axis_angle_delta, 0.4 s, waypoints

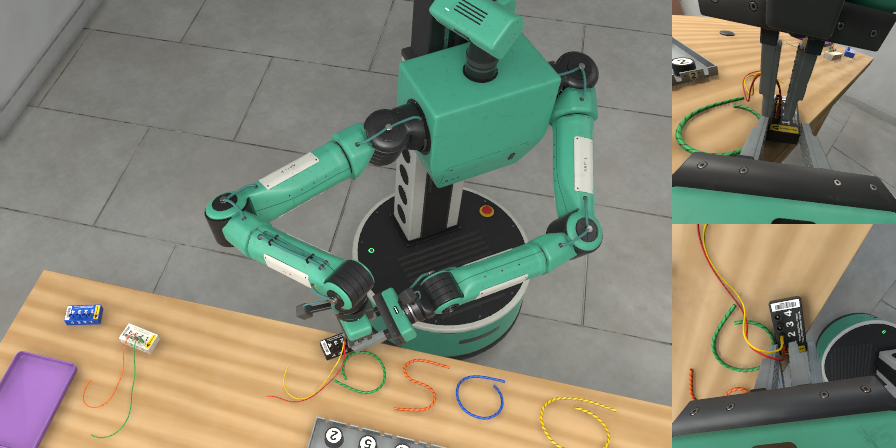R 468 -495 47, 0 0 -100, -100 -2 0, 13. L 457 -482 20, -1 -95 -30, -100 1 1, 39. Camera 1147 -746 1402, -57 19 -80, 36 93 -3

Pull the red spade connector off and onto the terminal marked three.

right position: 0.1 -0.1 -0.2; rotation: -0.75 -0.62 -0.20 0.1; gripper: 0.0
left position: 0.0 0.0 -0.3; rotation: 0.94 0.35 0.02 0.4; gripper: 3.0
